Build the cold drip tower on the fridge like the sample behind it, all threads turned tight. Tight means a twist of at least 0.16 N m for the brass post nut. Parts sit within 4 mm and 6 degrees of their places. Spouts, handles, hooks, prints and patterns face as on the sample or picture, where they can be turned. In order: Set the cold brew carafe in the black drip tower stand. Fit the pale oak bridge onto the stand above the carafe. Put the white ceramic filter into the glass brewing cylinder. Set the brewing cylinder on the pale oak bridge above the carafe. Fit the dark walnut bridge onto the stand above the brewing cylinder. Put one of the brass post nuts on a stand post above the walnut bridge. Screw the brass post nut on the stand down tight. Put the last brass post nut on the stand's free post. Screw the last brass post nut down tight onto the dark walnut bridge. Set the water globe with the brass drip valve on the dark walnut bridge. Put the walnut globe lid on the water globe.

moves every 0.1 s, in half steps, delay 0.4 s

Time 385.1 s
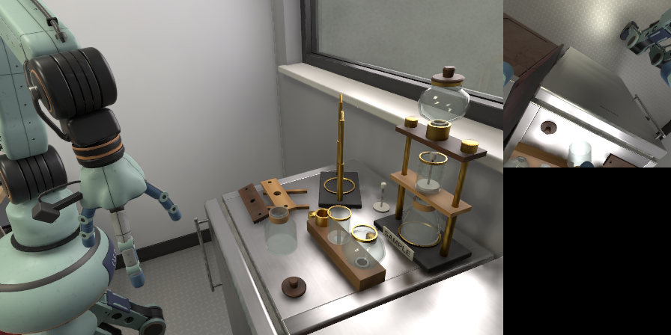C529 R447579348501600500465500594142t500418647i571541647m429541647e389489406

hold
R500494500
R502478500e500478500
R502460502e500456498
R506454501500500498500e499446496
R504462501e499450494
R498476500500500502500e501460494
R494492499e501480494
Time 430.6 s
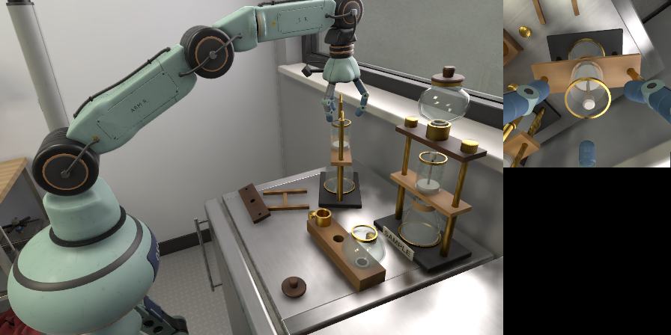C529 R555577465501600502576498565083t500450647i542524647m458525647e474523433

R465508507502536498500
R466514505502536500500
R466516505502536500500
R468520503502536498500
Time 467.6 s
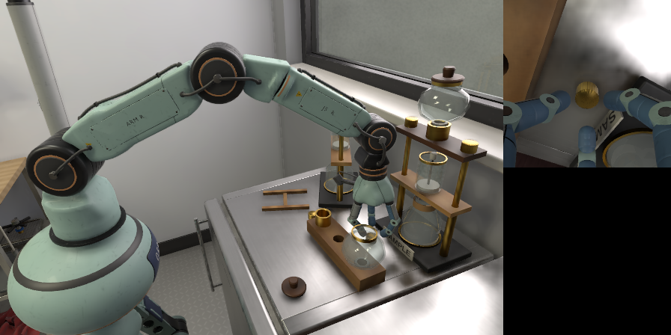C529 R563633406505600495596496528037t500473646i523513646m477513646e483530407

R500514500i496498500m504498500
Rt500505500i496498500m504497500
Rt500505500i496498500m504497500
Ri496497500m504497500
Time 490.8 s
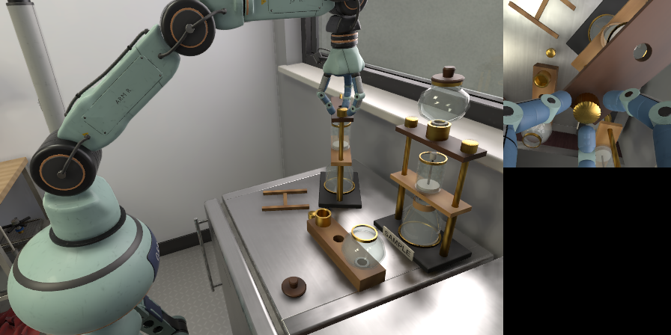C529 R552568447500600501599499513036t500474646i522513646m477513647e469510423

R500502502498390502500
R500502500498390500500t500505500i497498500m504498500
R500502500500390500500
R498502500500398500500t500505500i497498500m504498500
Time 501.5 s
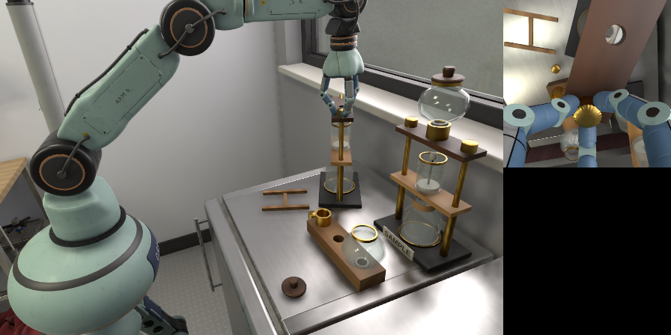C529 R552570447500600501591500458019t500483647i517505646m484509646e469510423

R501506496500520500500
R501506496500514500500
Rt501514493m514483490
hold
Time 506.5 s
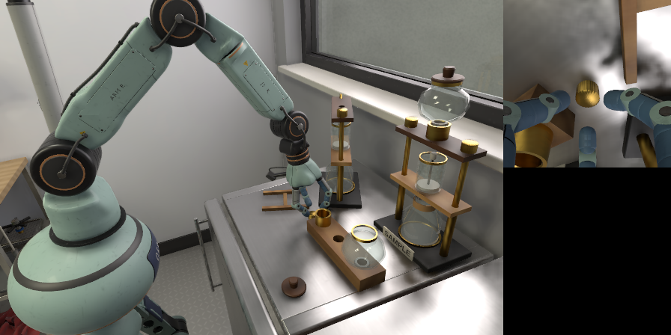C529 R530634434520598494572489569038t500473646i523513646m477514646e465506422

R500506500t500504500i496498500m503498500
Rt500504500m503498500
Rt500504500i497498500m503498500
Rt500504500i496498500m503498500
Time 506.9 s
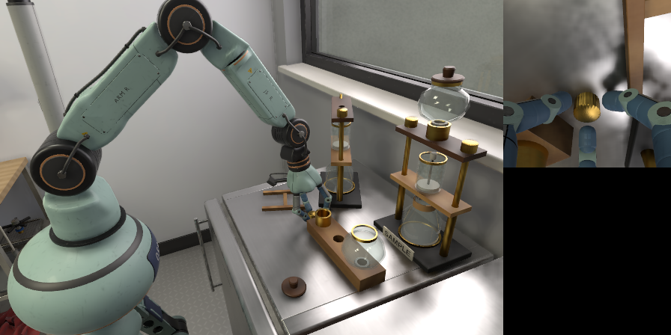C529 R530639434519598494572490569033t500476646i521512646m479513646e468509423

Rt500499500i501500500m504498500
Rt500502499i497498498m504498498
Rt500506497i492495496m508495496
Rt500510496i488493494m511493494
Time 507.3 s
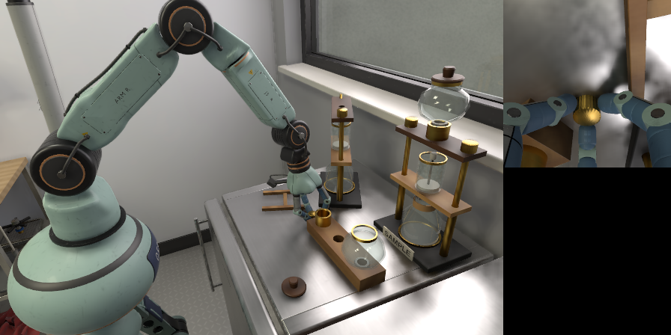C529 R530640434519598494572490569024t500481646i517510646m482511646e468509423

R500500500t500509496
R500488500
R500474500
R499454504
R497436508500498500500
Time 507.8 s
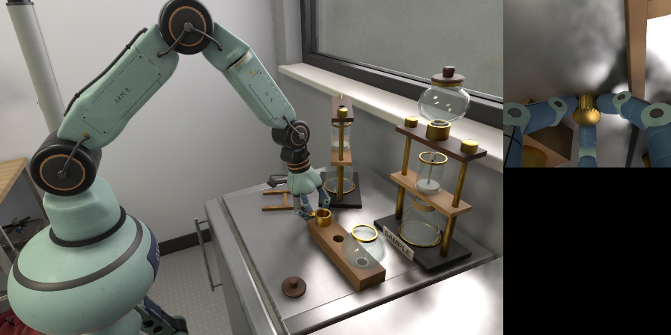C529 R530640434519598494572490569022t500481646i516509646m483510646e468509423

R497420519500496500500
R494410531500494500500
R492410544498494500500
R493412553498494500500
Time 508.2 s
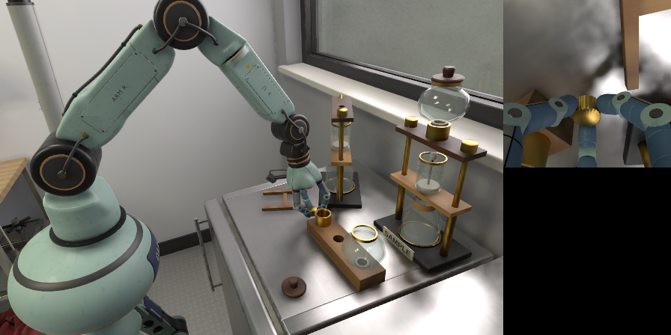C529 R530634434519598495572490569021t500482646i516509646m483510646e465506423

R496416559500492500500
R502418558502492500500
R508418557500490500500
R512418557500490500500
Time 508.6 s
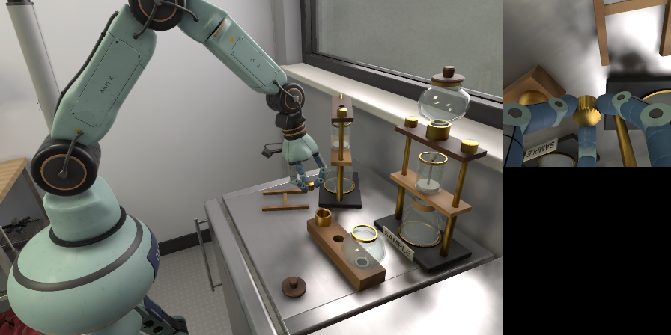C529 R528616441520598495569490572021t500482646i516509646m483510646e455496423

R516416558500490500500
R522418555500490500500
R530424554500490500500
R538426555500488500500
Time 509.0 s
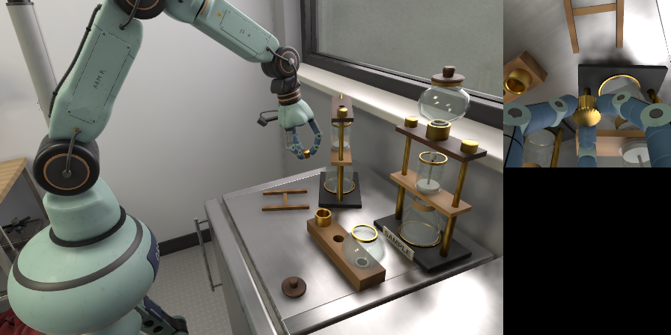C529 R528597454520598496564490576021t500482646i516509646m483510646e448491425

R550434552500488498500
R564440550502488498500
R575456546502486498500
R582468539500486498500
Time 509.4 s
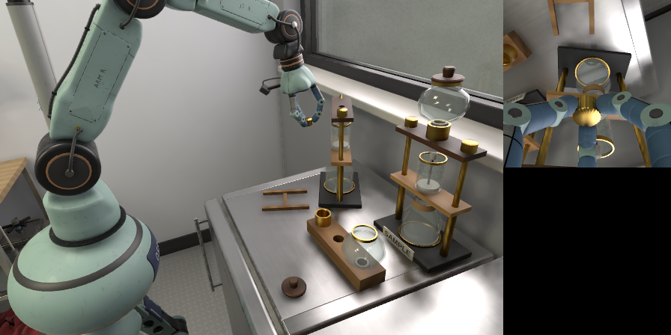C529 R533579466521598498558490581021t500482646i516509646m483510646e447492428

R569484529500490498500
R553496521502492498500
R540502514502494498500
R525510509500494498500
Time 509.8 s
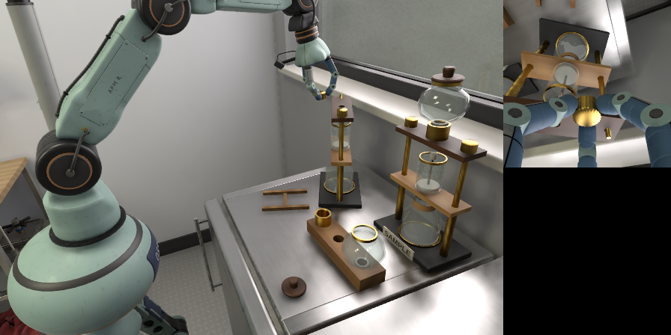C529 R546565478521598500549489586021t500482646i516509646m483510646e457503435

R513514504
R504508501
hold
hold
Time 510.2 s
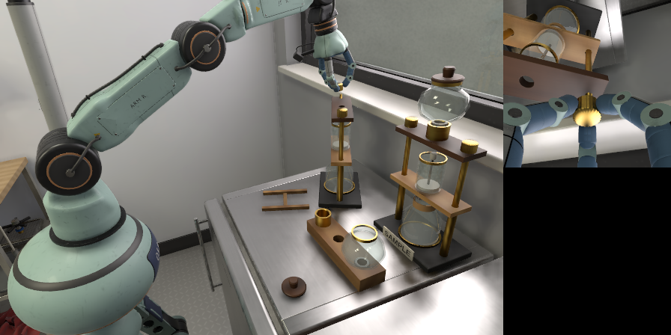C529 R558563483522598502543489589021t500482646i516509646m483510646e471525442

R502502500502500502500
R502508498
R502512498
R500510500500500502500
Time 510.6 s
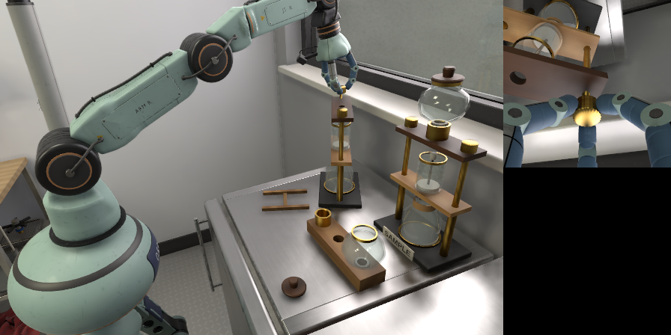C529 R560566483522597502542489590021t500482646i516509646m483510646e472528443

R500514500
R502514500t500506498i492496497m508494496
R502504500t500502499i497499499m502498499
Rt500499500i500501500m499501500
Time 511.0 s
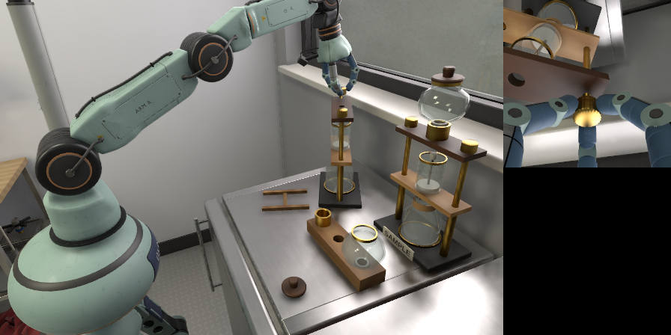C529 R560567483521598503542488590021t500482645i516509645m483510646e473529442

Rt500497500i502502500m497502500
Rt500496500i504503500m495503500
Rm496502500
hold
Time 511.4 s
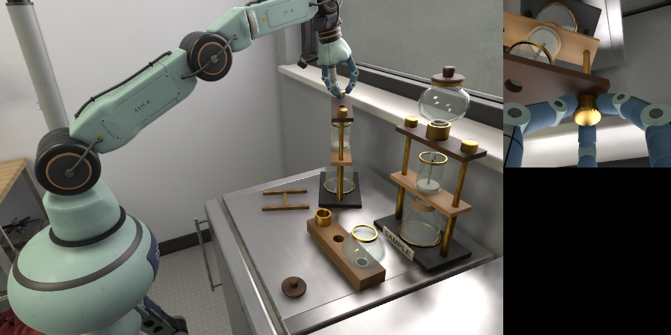C529 R560569483521598503542489590022t500481646i517509646m483510646e472528442

Rt500498500i502501500
Rt500497500m499501500
R500498500t500497501i501501501
R500498500500500502500i501501501m499500501
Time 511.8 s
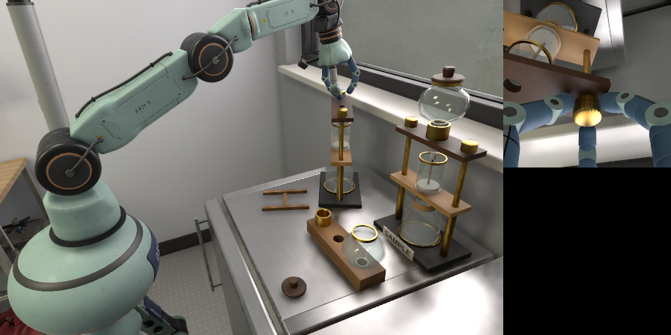C529 R560569483520598503542489590030t500477646i520511646m480512646e473528442

R500498500503500504500
R502498500507500503500t500505500i496498500m503498500
R500494498508498503500i495497500m505497500
R498494498508498503500t500505500
Rt500505500i495497500m504497500
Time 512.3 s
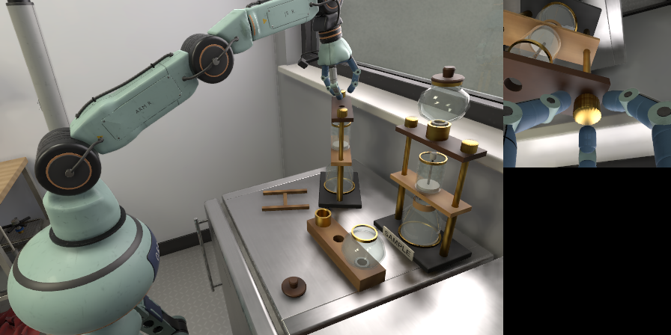C529 R560569483520598503542489590036t500474647i522513647m478513646e474532443

Rt500505500i495497500m505497500
Rt500501500i497498500
Rt500502499i498499499m501500499
R502502500t500506497i493496496m505497497
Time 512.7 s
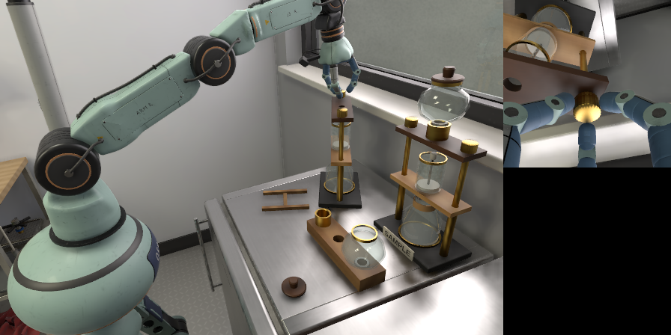C529 R560568483518598508541485590027t500478647i519511647m481511647e474530441

R502502500502506500500t500510496i489493494m510495495
R502502500508542503500t500512495i486492492m513493493
R500500500515582508500i486492493m512493494
R500500500520600509500
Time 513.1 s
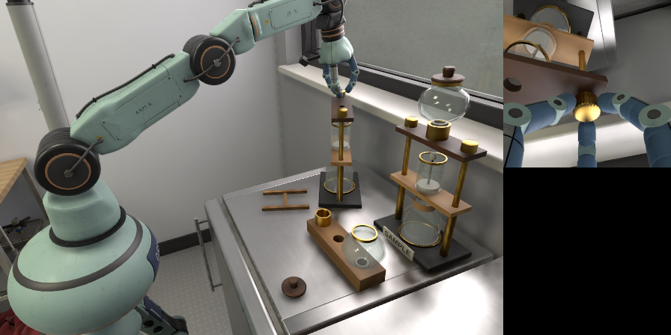C529 R560567483518598509541484590024t500479647i517510648m483509647e474530441

R500500502519604507500
R500500502519604507500
R500500502520602509500
R502500502520602509500
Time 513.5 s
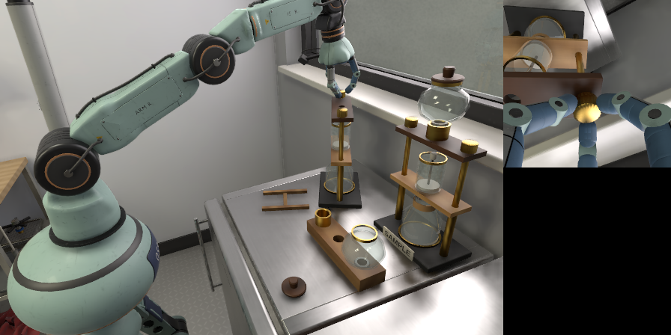C529 R560568483517598509568481571021t500481647i517509647m485509646e474530440

R502500502519602507500
R501500504519604507500
R503498504519604507500
R503498504520604509500
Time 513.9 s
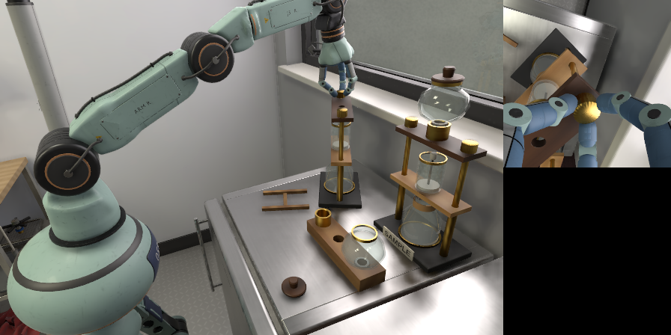C529 R560568483517598509598483498021t500481646i517509647m485509646e474528440

R502498502519604507500
R502498502519602507500
R500498502519604507500
R502498502519606507500
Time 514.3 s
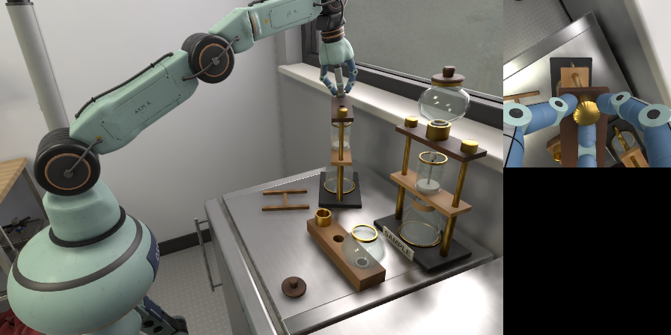C529 R560568483517598509569494428021t500481647i516509647m485508646e474529440

R502498502519604507500
R502498502521604507500i489491493
R502498502519596507500
R502498502513560504500
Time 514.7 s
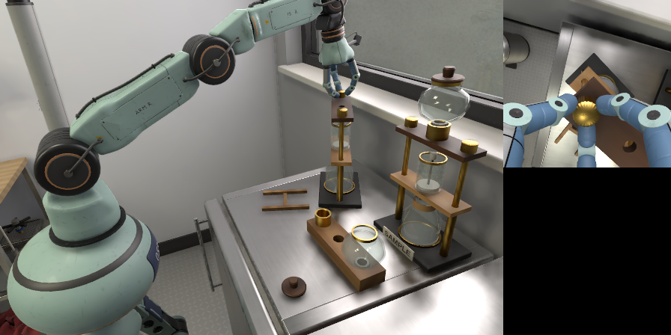C529 R560568483517598509497509400021t500481647i515510647m484509646e474529440

R502500502504520501500i488492494m511490494
hold
hold
Rt500508497i491494496m508492496
